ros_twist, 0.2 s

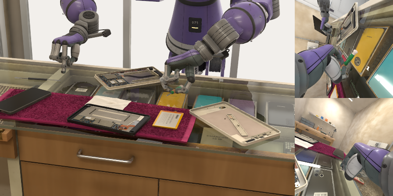R 649 -342 35, 57 -2 -82, 78 -31 55, 0, tips 21 44 80, 18 46 124, 6 43 74, -10 40 66. L 704 11 12, 53 -15 -84, 23 97 -3, 1, tips 18 -34 106, 19 -56 108, 6 -45 63, -10 -43 56. Camera 1964 187 538, -90 -18 -39, -20 98 2

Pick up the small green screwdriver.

right_twist: {linear: {x: 0.000, y: 0.000, z: 0.000}, angular: {x: 0.00, y: 0.00, z: 0.00}}
right_gripper: {position: 0.000}
right_thumb: {thumb_x: 0.000, thumb_y: 0.000, thumb_z: 0.000}
right_index: {index_x: 0.000, index_y: 0.000, index_z: 0.000}
right_middle: {middle_x: 0.000, middle_y: 0.000, middle_z: 0.000}
right_ring: {ring_x: 0.000, ring_y: 0.000, ring_z: 0.000}
left_twist: {linear: {x: -0.001, y: 0.000, z: 0.057}, angular: {x: 0.00, y: 0.00, z: 0.00}}
left_gripper: {position: 0.000}
left_thumb: {thumb_x: -0.005, thumb_y: 0.005, thumb_z: 0.005}
left_index: {index_x: -0.006, index_y: -0.005, index_z: 0.005}
left_middle: {middle_x: 0.000, middle_y: -0.003, middle_z: 0.006}
left_ring: {ring_x: 0.000, ring_y: 0.000, ring_z: 0.000}
